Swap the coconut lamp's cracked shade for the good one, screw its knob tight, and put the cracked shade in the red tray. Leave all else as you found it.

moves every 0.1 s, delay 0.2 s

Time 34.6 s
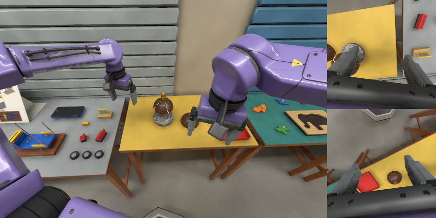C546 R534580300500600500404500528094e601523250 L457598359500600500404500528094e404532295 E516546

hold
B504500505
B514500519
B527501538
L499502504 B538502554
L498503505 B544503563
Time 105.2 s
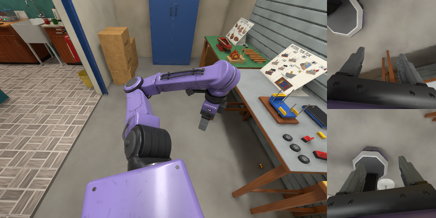C546 R619625231500600500551500414070e589546157 L541605336500600500548500588070e467583359 E573545

E368487
E348485
E335484
E328483
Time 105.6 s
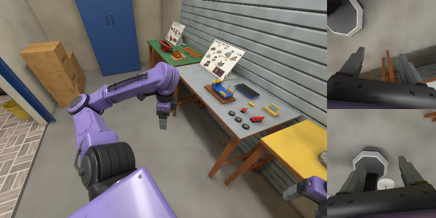C543 R604626287500600500586500449070e613547207 L485606341500600500499500600070e409584326 E544543

E328483
E336484
E351486
E372488
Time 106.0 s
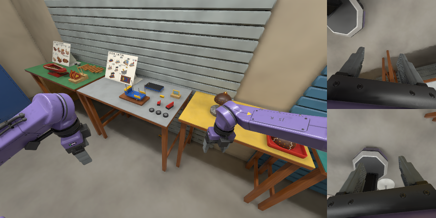C539 R540628340500600500598500519070e600548286 L415608301500600500433500575070e368586240 E503539

E398490
E428493
hold
hold
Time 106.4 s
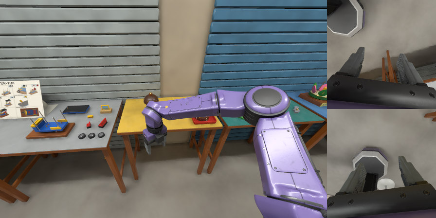C536 R484629344500600500578500563070e562549325 L391609252500600500406500535070e378587176 E475536

hold
hold
hold
hold
hold
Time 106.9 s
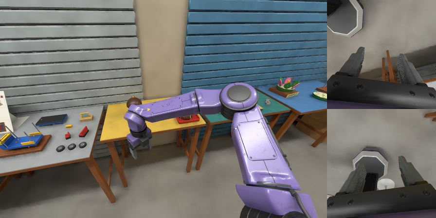C536 R477629343500600500574500567070e555549328 L390609245500600500404500529070e382587168 E471536

hold
R500502500 L500502500
R500505500e499504500 L500505500e500506500
R500510500e499509500 L500510500e500511500
R500514500e500514499 L500514500e500515500
R500518500e500518499 L500518500e500518500
R500521500e500522500 L500521500e500522500
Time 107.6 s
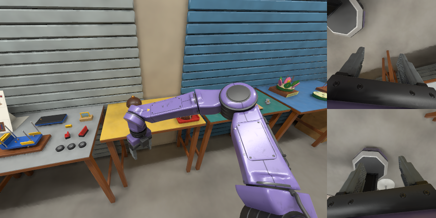C536 R476629343500600500574500567070e555549328 L390609245500600500404500529070e382587168 E471536

R500525500e500525500 L500525500e500525500
R500529500e500528501 L500529500e501528499
R500532500e499529501 L501532500e501529499
R500531500e499528501 L500531500e501529499
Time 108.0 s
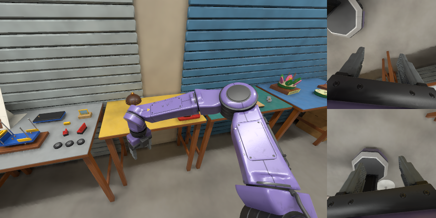C536 R476630343500600500574500567070e555549328 L390610245500600500404500529070e382587168 E471536

R500528500e500526500 L500528500e500527500
R501527500e500527500 L500527500e500527500
R501526500e500527500 L500526500e500527500
R501527500e500527500 L500527500e500527500
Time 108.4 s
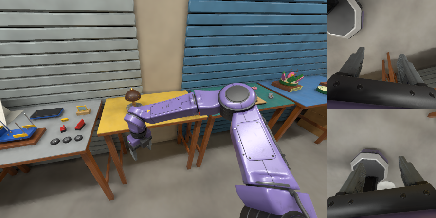C536 R476631343500600500574500567070e555550329 L390611245500600500404500529070e382588168 E471536

R500527500e500527500 L500527500e500527500
R500528500e500528500 L500528500e500528500
R500528500e500528500 L500528500e500528500
R500527500e500528500 L500527500e500527500
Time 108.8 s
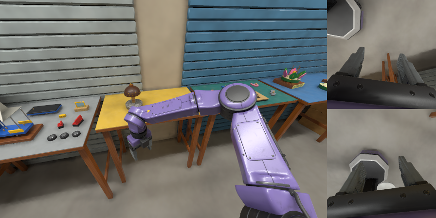C536 R477631343500600500574500567070e555550329 L390611245500600500404500529070e382588168 E471536

R500527500e500528500 L501527500e500528500
R500526500e500527500 L501526500e500527500
R500526500e500526500 L500526500e500527500
R500525500e500526500 L500526500e500526500
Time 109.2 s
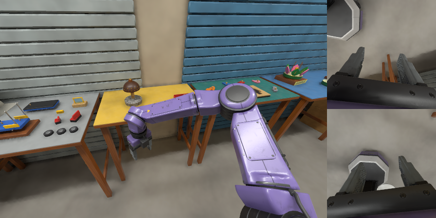C536 R477631343500600500574500567070e555550329 L390611245500600500404500529070e382588168 E471536

R500526500e500526500 L500526500e500526500
R500526500e500526500 L500525500e500526500
R500526500e500526500 L500525500e500525500
R500525500e500526500 L500525500e500526500
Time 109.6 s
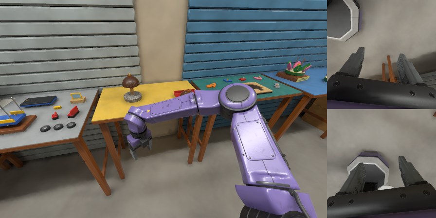C536 R477631343500600500574500567070e555550329 L390611245500600500404500529070e382588168 E471536

R500525500e500526500 L500526500e500526500
R500525500e500525500 L500526500e500526500
R500525500e500525500 L500525500e500525500
R500525500e500525500 L500525500e500525500
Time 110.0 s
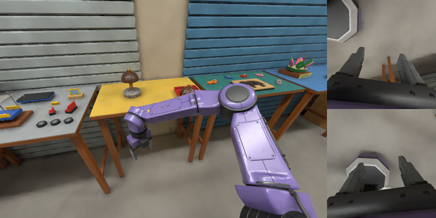C536 R477631343500600500574500567070e555549329 L390611245500600500404500529070e382587168 E471536

R500525500e500525500 L500525500e500525500
R500525500e500525500 L500525500e500525500
R500524500e500525500 L500524500e500525500
R501525500e500525500 L501525500e500525500
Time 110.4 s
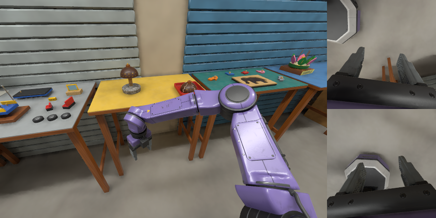C536 R476631343500600500574500567070e555550329 L390611245500600500404500529070e382588168 E471536

R501525500e500525500 L501525500e500525500
R500526500e500525500 L500525500e500525500
R500524500e500525500 L500524500e500525500
R500524500e500525500 L500524500e500525500
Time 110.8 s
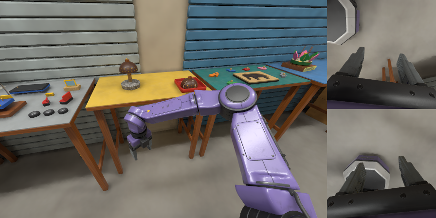C536 R477631343500600500574500567070e555549329 L390611245500600500404500529070e382587168 E471536

R500524500e500525500 L500524500e500524500
R500525500e500525500 L500525500e500525500
R500526500e500525500 L500526500e500525500
R500525500e500525500 L500526500e500525500
